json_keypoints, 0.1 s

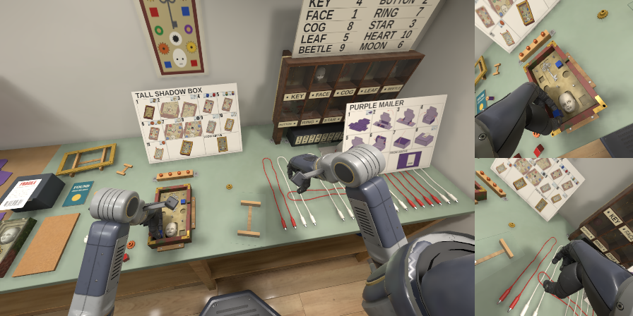R 409 -247 144, 0 0 -100, 99 14 0, 24, tips 15 19 124, 15 74 125, 7 43 74, -10 40 66, -21 39 59. L 372 193 37, -35 1 -94, -94 -1 35, 5, tips 15 -32 124, 16 -59 126, 6 -45 62, -10 -43 56, -22 -42 51. Base. Camera 111 -14 619, 67 -11 -73, -17 -99 0
{"right": {"points": [409.1, -246.9, 263.9, 387.6, -250.4, 143.8, 431.1, -244.1, 143.9], "thumb": [15.3, 19.4, 124.4], "index": [15.1, 73.8, 125.2], "middle": [6.6, 43.1, 73.7], "ring": [-9.6, 40.0, 66.0], "little": [-21.3, 38.8, 59.2]}, "left": {"points": [414.4, 191.2, 149.3, 360.2, 192.5, 41.5, 383.7, 192.8, 32.6], "thumb": [15.1, -32.1, 124.4], "index": [15.8, -59.2, 125.5], "middle": [6.5, -45.2, 62.3], "ring": [-9.8, -42.5, 55.9], "little": [-22.1, -41.9, 50.7]}, "base": [0.0, 0.0, 0.000]}

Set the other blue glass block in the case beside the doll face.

{"right": {"points": [408.9, -246.8, 264.0, 387.4, -250.3, 143.9, 431.0, -244.0, 144.0], "thumb": [15.2, 19.7, 124.3], "index": [15.1, 73.1, 125.3], "middle": [6.6, 43.1, 73.9], "ring": [-9.6, 40.0, 66.2], "little": [-21.1, 38.9, 59.3]}, "left": {"points": [414.4, 191.4, 149.1, 359.0, 192.6, 41.8, 385.0, 193.0, 32.0], "thumb": [15.1, -29.5, 124.4], "index": [15.9, -62.2, 125.5], "middle": [6.4, -45.3, 62.3], "ring": [-9.9, -42.7, 55.7], "little": [-21.6, -41.5, 51.5]}}
